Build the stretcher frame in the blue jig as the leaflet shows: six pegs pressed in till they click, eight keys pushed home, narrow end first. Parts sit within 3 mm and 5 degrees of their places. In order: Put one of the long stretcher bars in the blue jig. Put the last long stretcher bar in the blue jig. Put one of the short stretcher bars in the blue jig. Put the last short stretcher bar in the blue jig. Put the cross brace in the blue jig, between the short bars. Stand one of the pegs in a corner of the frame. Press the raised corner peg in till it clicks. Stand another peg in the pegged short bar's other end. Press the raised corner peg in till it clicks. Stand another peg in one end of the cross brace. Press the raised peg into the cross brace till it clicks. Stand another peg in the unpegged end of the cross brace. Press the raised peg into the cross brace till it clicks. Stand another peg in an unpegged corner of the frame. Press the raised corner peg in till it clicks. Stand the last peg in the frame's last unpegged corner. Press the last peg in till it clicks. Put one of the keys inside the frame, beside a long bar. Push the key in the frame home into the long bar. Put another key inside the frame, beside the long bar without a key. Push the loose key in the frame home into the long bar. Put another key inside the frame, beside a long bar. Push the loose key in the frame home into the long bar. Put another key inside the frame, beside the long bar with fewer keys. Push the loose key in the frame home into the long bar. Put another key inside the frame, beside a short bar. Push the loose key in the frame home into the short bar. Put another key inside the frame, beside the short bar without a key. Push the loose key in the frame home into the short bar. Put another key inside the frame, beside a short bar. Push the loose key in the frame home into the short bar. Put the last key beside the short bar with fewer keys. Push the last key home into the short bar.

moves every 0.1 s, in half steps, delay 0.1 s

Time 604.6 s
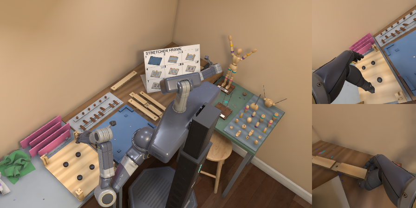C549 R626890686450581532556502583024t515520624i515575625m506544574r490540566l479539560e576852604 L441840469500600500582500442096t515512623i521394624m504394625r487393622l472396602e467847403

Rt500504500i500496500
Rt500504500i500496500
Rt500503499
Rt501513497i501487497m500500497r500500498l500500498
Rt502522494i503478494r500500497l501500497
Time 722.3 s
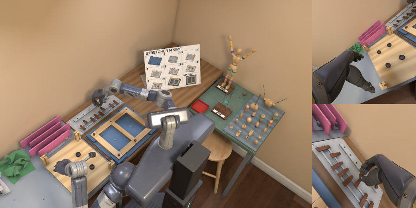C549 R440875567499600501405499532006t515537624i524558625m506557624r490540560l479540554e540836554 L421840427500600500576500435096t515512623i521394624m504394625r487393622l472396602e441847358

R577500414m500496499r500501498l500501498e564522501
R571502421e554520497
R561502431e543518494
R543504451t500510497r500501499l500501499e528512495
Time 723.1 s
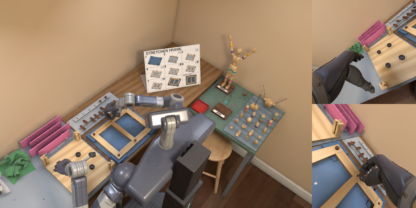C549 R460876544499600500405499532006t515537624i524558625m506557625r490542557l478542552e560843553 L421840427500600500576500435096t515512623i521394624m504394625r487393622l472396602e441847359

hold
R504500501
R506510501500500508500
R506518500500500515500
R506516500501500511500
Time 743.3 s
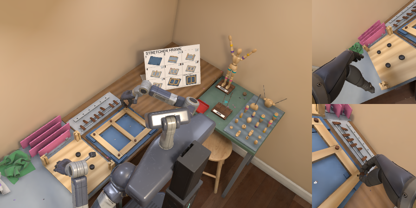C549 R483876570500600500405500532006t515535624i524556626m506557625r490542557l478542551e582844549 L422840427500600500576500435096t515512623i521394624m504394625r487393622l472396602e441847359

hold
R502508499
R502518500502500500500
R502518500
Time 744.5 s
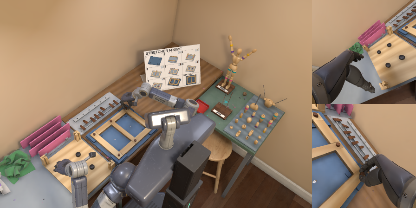C549 R483881571500600501405500532006t515535624i524556626m506557625r490542557l478542551e582847547 L421840427500600500576500435096t515512623i521394624m504394625r487393622l472396602e441847359

Rt500499500i500501500m500501500r500499500
Rt500498500i499503500m500502500r500499500
Rt500497500i500504500m500503500
R500500498t500496500i500504500m500504500
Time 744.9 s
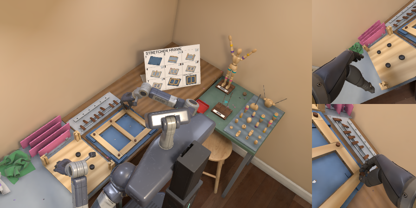C549 R483881571500600501405500532009t515533624i524558626m506558625r490542556l478542551e582847547 L421840427500600500576500435096t515512623i521394624m504394625r487393622l472396602e441847359

Rt500494500i500510499m500507500r500499502l500499504
Rt500496500i500507499r500499506l500499503
Rl501498506
Rl500499503
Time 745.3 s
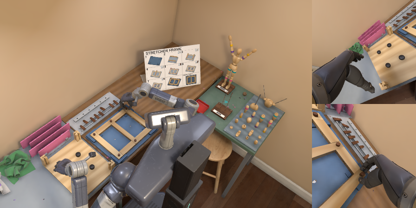C549 R483881571500600501405500532022t515528624i524566625m506565625r490541559l478541554e582847547 L421840427500600500576500435096t515512623i521394624m504394625r487393622l472396602e441847359

R502496499r500500502l500500503
R502482499i500499500r500500502l500500502
R504470499r500500502
R514478501500500502500r500500502
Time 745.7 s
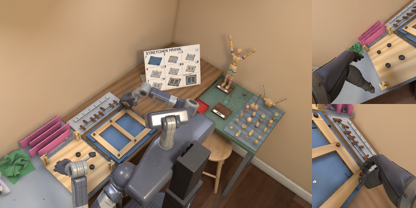C549 R483880571500600501405500532024t515527624i524567625m506566625r490541563l478540558e582846548 L421840427500600500576500435096t515512623i521394624m504394625r487393622l472396602e441847359

R526494502r500500502l501500501
R526504502498500500500
R518510500
R508514500
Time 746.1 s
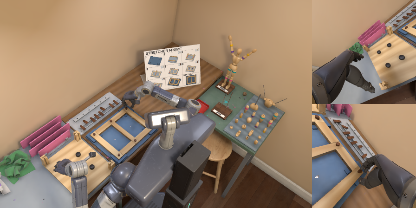C549 R487877571500600500405499532023t515527624i524566625m506566625r490541565l479540559e586846546 L422840427500600500576500435096t515512623i521394624m504394625r487393622l472396602e441847359

R502516499
R502518500i500501501
R502520500i500502501
R502524500i500504502e500502498
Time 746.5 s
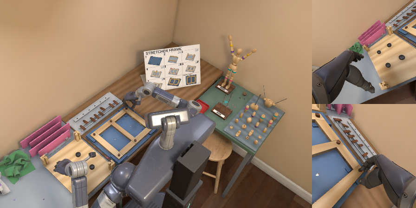C549 R488879571499600500405499532022t515527624i524564624m506566625r490541566l479540559e586848545 L422840427500600500576500435096t515512623i521394624m504394625r487393622l472396602e441847359

R502528500i500506502
Ri500506502
hold
Ri501507502
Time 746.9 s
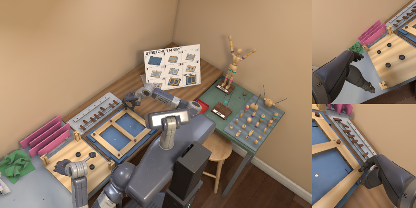C549 R487881571498600500405498532022t515527624i523563624m506566625r490541566l479540559e586848545 L422840426500600500576500435096t515512623i521394624m504394625r487393622l472396602e441847359

Ri501508502
Ri501509502
R506508500
R506496500i501509503
R502486500i501508502
R500476500
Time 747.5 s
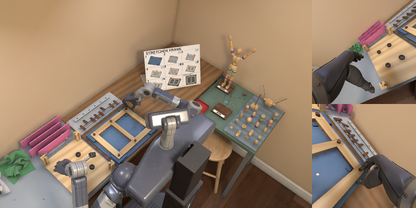C549 R488880571499600500405499532024t515527624i524568626m506566625r490541566l479540559e587848545 L421840427500600500576500435096t515512623i521394624m504394625r487393622l472396602e441847359

R503474497i500497499
R503480497i499494499
R502488499i499494499
hold
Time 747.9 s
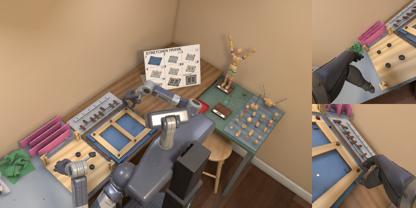C549 R488876571500600500405500532025t515527624i524570626m506566625r490541566l479540559e586845546 L422840427500600500576500435096t515512623i521394624m504394625r487393622l472396602e441847359

hold
hold
Rt500496501i500506501m500497498
Rt500484502i498519502m499485486
Rt500471501i495531500m499477467
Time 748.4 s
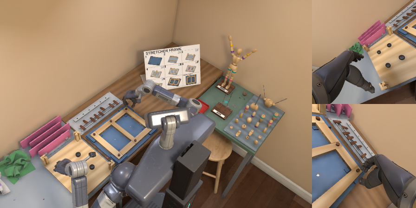C549 R488875571500600500405500532025t515527625i523568626m506565625r490541566l479540559e586845547 L421840427500600500576500435096t515512623i521394624m504394625r487393622l472396602e441847359

Rt500467498i495531497m500482456
Rt501475497i494520496m501493469
Ri496509497m501499486
Rm501500495
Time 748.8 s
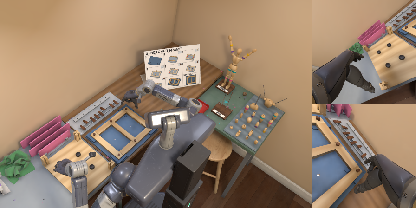C549 R488875571500600500405500532065t515493624i518603625m505542581r490541566l479540559e586845547 L421840427500600500576500435096t515512623i521394624m504394625r487393622l472396602e441847359

Rm500501496
hold
Rm500501498
hold
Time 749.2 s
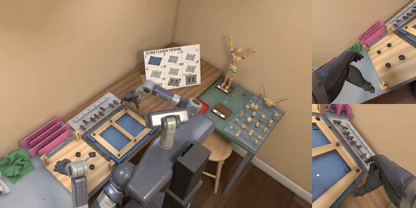C549 R488875571500600500405500532071t516488623i515605624m506543575r490541566l479540559e586845547 L421840427500600500576500435096t515512623i521394624m504394625r487393622l472396602e441847359

R498498500500504500500t499514502i499485502
R495498503500512502500t499518502i499482502
R490498508498528501500i500484501
R483500512498546501500t500511500i500489500e476496513
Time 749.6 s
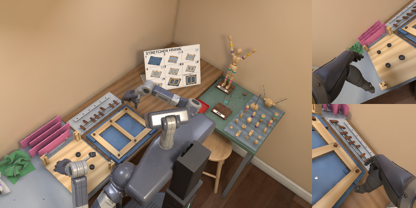C549 R487875572499600500407500536054t515499625i515593625m506544574r490541566l479540559e586845547 L422840427500600500576500435096t515512623i521394624m504394625r487393622l472396602e441847359

R475500516498560501500t500511500i500489500e463498515
R470498519497570503500t500512500i500488500e446500517
R468498521497576505500t500511500i500488500e434498518
R468498521497578505500t500509500i500489500e423498518
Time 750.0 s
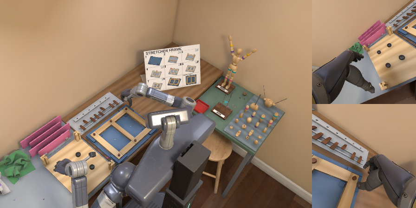C549 R481875576497600497436500577030t515515625i515576626m506544574r490541566l479540559e578845550 L421840427500600500576500435096t515512623i521394624m504394625r487393622l472396602e441847359

R470498521499578504500t500509500i500494500e416496514
R470498521499576504500t500500499e411496509
R468500519500576506500t501505499i501492499m500500499r500500499l500500499e406490505
R468502519500578506500t500501500i500498500m500500501r500500501l500499500e403488498
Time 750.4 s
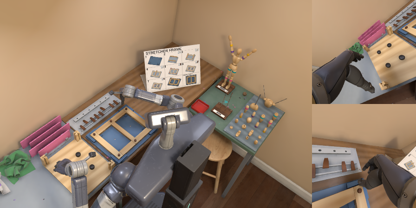C549 R474875581492600499490500599019t515522624i515569626m506544574r490541566l479540559e560844553 L421840427500600500576500435096t515512623i521394624m504394625r487393622l472396602e441847359

R470502519501578504500t501506499i501495499m500500499r500500499e401486492
R470508519501576504500t500502500i500502500m500500501r500500501e399486483
R473514516503572505500t500502500e407488477
R481518510503566505500e420488474
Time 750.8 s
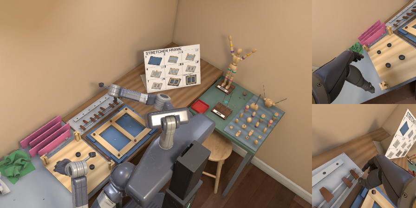C549 R467876585490599504540500591012t515527624i516564625m506544574r490540565l479539559e539842551 L421840427500600500576500435096t515512623i521394624m504394625r487393622l472396602e441847359

R492522506503548503500i499501500
R500524502502524500500
R502520500500508500500
hold
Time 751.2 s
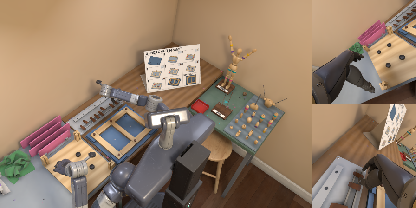C549 R465882587491599510571500571013t515527624i515566625m506544575r490540566l479539559e526841546 L421840427500600500576500435096t515512623i521394624m504394625r487393622l472396602e441847359

hold
hold
hold
R502514500502496500500
R502528500501494502500
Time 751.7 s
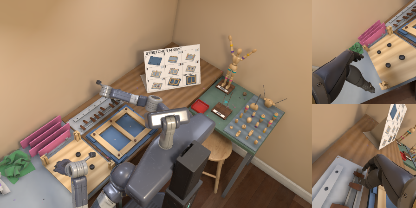C549 R464882587491599510571500571013t515527624i515566625m506544575r490540566l479539559e526841546 L421840427500600500576500435096t515512623i521394624m504394625r487393622l472396602e441847359

R502526500500496502500
R502518499
R502510499
hold
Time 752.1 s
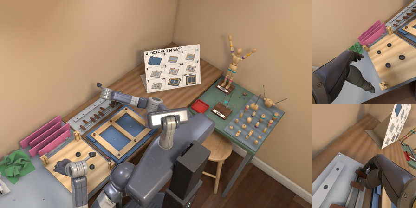C549 R464888587490599510569500573013t515527624i515566625m506544575r490540566l479539559e527844545 L421840427500600500576500435096t515512623i521394624m504394625r487393622l472396602e441847359

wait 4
R502498500
hold
hold
Rt500504500i500497500
Ri500496500
Rt499504500i500496500
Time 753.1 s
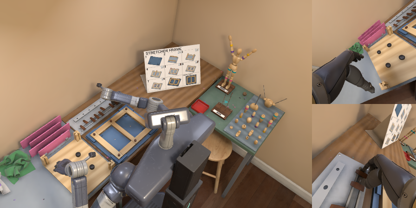C549 R464888587489599510569500573010t515529624i515565625m506544575r490540566l479539559e527844545 L421840427500600500576500435096t515512623i521394624m504394625r487393622l472396602e441847359

Rt500504500i501496500
Rt500504500i501496500
Rt500504500i500496500
Rt500503499i500496499m500500499
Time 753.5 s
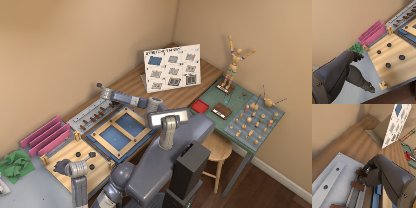C549 R464888587489599510569500573005t515532625i516562626m506544575r490540566l479539559e527844545 L421840427500600500576500435096t515512623i521394624m504394625r487393622l472396602e441847359

Rt501509497i501490497m500500497r500500497l500501498
Rt502516494i503485494l501500497
Ri503485494m500500497r500500497l501501497
Rt502517495i503484494m500500497r500500497l501501497
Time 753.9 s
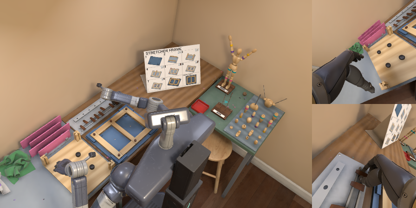C549 R464888587489599510569500573003t515534624i516560625m506544572r490540564l479539557e527844545 L421840427500600500576500435096t515512623i521394624m504394625r487393622l472396602e441847359

Rt501516495m500500497r500500497
R502496499m500500497r500500497l500500498
R502490499m500500497r500500497l500500498
R502484500500498500500
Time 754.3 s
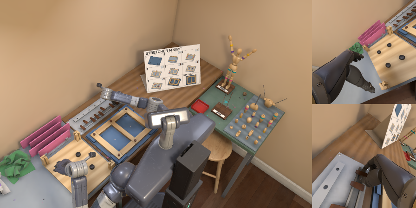C549 R464888587490599510569500573003t515534624i517560625m506544568r490540560l479540554e527844545 L421840427500600500576500435096t515512623i521394624m504394625r487393622l472396602e441847359

R502482500500494500500t503516494m500500497r500501497l500501498
R505478497500486500500
R509472488499466498500m500500497
R516468479497446495500m500501498r500501499l500501499e558498525
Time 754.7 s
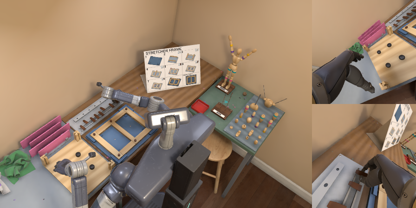C549 R465883587489599509562500579003t515534624i517560625m507544565r490541557l478541552e529843547 L421840427500600500576500435096t515512623i521394624m504394625r487393622l472396602e441847359

R525474467497432495500e578504526
R531480458497426495500e588512518
R533490452498422493500m500500499r499501499e590514510
R531496450500422494500e590512504
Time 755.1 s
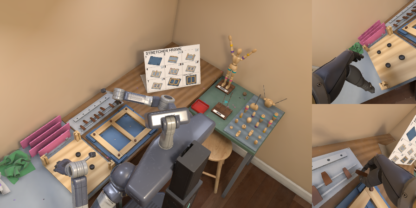C549 R470878579491600501514500599003t515534624i517560625m507545563r490542557l478542551e545845551 L421840427500600500576500435096t515512623i521394624m504394625r487393622l472396602e441847359

R534498449500422494500e587510499
R534498449500422494500e584506494
R532498448501422494500e581502491
R532498448503422495500e578500486
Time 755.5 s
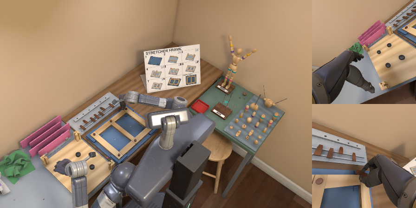C549 R476878569496600498462500593003t515534624i517560625m507545563r490543556l478542551e565847551 L421840427500600500576500435096t515512623i521394624m504394625r487393622l472396602e441847359

R534500449503422495500e572494485
R534500449503422495500e568490484
R534500449505422495500e560488484
R534498449507422498500e553486485
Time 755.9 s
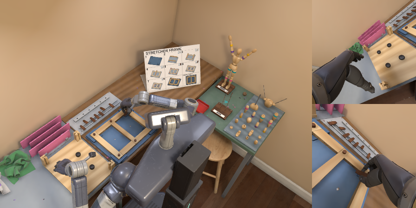C549 R483878557501600500417501555003t515534624i517560625m507545563r490543556l478542551e582846548 L422840427500600500576500435096t515512623i521394624m504394625r487393622l472396602e441847359

R534498449506422500500
R534500449507422498500
R534500449506422500500
R535500449506422500500
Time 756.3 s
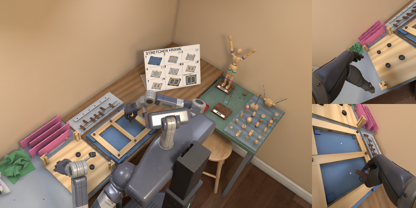C549 R491878545500600507400501491003t515534624i517560625m507545563r490543556l478542551e592843545 L422840427500600500576500435096t515512623i521394624m504394625r487393622l472396602e441847359

R535500451506422501500
R535502451506422501500
R532510456504428501500t504516495e498500501
R525516467503440503500e491498504
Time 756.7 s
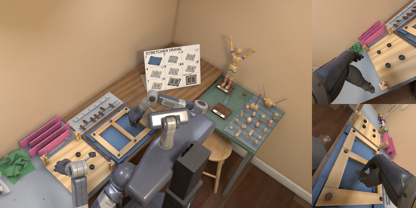C549 R498878535494599510418501443003t515534624i517560625m507545563r490543556l478542551e595843543 L422840427500600500576500435096t515512623i521394624m504394625r487393622l472396602e441847359

R515524481502464500500
R506528493
R507522496
R510512494
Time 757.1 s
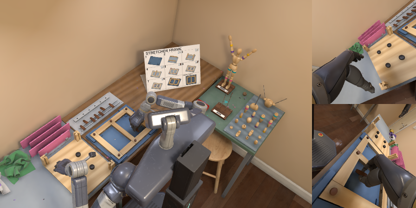C549 R501884530490599509437501422003t517534624i517560625m507545563r490543556l478542551e595844543 L421840427500600500576500435096t515512623i521394624m504394625r487393622l472396602e441847359

R508502494t501516495
R503500497
hold
hold
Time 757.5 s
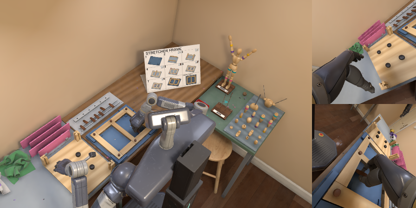C549 R502885529490599509437501422003t517534624i517560625m507545563r490543556l478542551e596845541 L422840427500600500576500435096t515512623i521394624m504394625r487393622l472396602e441847359

hold
hold
R507500498
R509502496500502500500
R510502494
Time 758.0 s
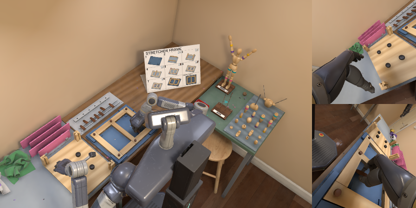C549 R502885529491599509437501422003t517534624i517560625m507545563r490543556l478542551e596846541 L421840427500600500576500435096t515512623i521394624m504394625r487393622l472396602e441847359

R510500492498502500500
R505502495492500492500
R502504499485500484500
R500508500481500477500
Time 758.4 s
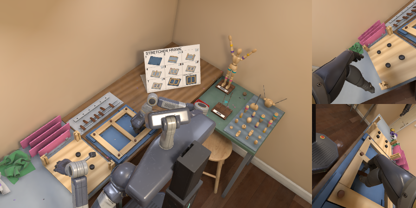C549 R504886528495600505436501423003t516534624i516560625m507545563r490543556l478542551e597846541 L422840427500600500576500435096t515512623i521394624m504394625r487393622l472396602e441847359

R502508499479500476500
R503504497487500484500
R505500497
hold
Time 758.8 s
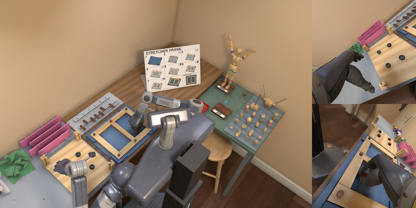C549 R504887528508600494436501423003t515534624i516560625m507545563r490543556l478542551e590844545 L421840427500600500576500435096t515512623i521394624m504394625r487393622l472396602e441847359

hold
R502500499t502512497i501487496
R500500500t501504499i500496499
Rt500499500i500501500
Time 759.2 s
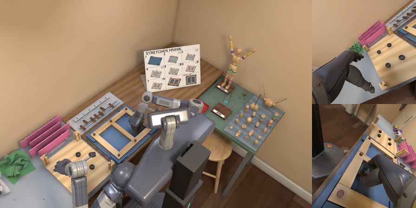C549 R504887528508599494436501423004t515534624i516561625m507545563r490543556l478542551e589844546 L421840427500600500576500435096t515512623i521394624m504394625r487393622l472396602e441847359

Rt500498500i501502500
Rt500497500i500503500
Rt500497500i500503500
Rt500497500m500500501r500500501
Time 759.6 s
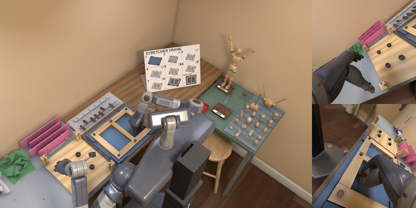C549 R504887528508599494436501423007t515531624i516563625m507545563r490543556l478542551e589844546 L422840427500600500576500435096t515512623i521394624m504394625r487393622l472396602e441847359

R502498499t501497500m500499505r500498503l500500503
R502492499t500498500i499501500m500499506r500498506l501498505
R500486500m500500506r500499504l500499503
R497476503m500500503l501498505e498484510
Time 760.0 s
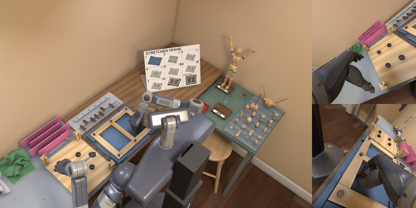C549 R504886528508599494436501423012t515528624i515566626m507544568r490541560l478541555e589844546 L422840427500600500576500435096t515512623i521394624m504394625r487393622l472396602e441847359

R494468509m500500502r500500502e492478515
R488476522501502496500m500500502e479476519
R483488535502502490500r500500502l500500502
R487500536503502488500m500500502r500500502
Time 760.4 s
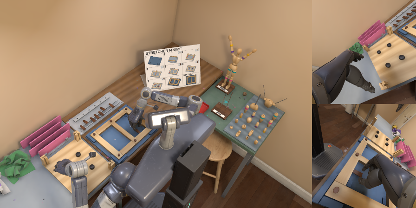C549 R502881532510599495436503424012t515528624i515566626m507544571r490541563l479539558e587840549 L422840427500600500576500435096t515512623i521394624m504394625r487393622l472396602e441847359

R495508530503502488500m499500502r500500502
R500506516502502492500m499500502r500500502
R501502504m500500502
Rm500500502
